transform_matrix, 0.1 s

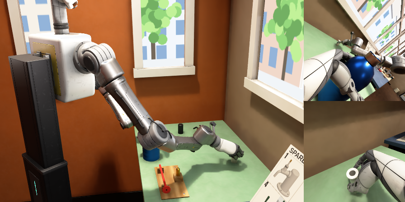R 665 -548 814, 66 8 -74, 13 -99 0, 32, tips 13 17 134, 16 84 135, 7 47 81, -11 44 72. L 401 -185 896, -76 -63 -17, -64 77 0, 104, tips 8 16 129, 25 -118 132, 6 -119 132, -11 -120 127. Base. Camera -555 -1196 1564, 66 68 -32, 71 -70 -3
right matrix: 0.737 0.127 0.664 0.665 0.095 -0.992 0.085 -0.548 0.669 0.000 -0.743 0.814; gripper: 0.032; thumb: 0.013 0.017 0.134; index: 0.016 0.084 0.135; middle: 0.007 0.047 0.081; ring: -0.011 0.044 0.072
left matrix: -0.130 -0.642 -0.756 0.401 -0.112 0.767 -0.632 -0.185 0.985 0.003 -0.171 0.896; gripper: 0.104; thumb: 0.008 0.016 0.129; index: 0.025 -0.118 0.132; middle: 0.006 -0.119 0.132; ring: -0.011 -0.120 0.127
base: 0.000 0.000 0.000

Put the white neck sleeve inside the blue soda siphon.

right matrix: 0.737 0.127 0.664 0.665 0.095 -0.992 0.085 -0.548 0.669 0.000 -0.743 0.813; gripper: 0.018; thumb: 0.015 0.027 0.134; index: 0.016 0.073 0.135; middle: 0.007 0.046 0.080
left matrix: -0.129 -0.642 -0.756 0.402 -0.109 0.767 -0.633 -0.185 0.986 0.001 -0.169 0.896; gripper: 0.100; thumb: 0.009 0.006 0.134; index: 0.025 -0.107 0.135; middle: 0.006 -0.109 0.135; ring: -0.011 -0.110 0.132
